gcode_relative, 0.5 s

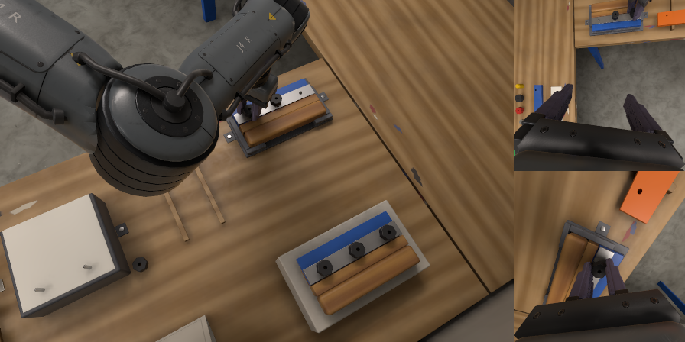R 422 -314 910, 0 0 -100, -58 82 0, 26. L 529 -16 1107, 13 -40 -91, -96 18 -21, 94. Base. Camera 225 -660 1552, 21 30 -93, 89 -46 5

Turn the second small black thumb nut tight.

T1 G91 G1 X0.1 Y0.0 Z0.0 A0.1 B0.4 C-52.5 S41.0
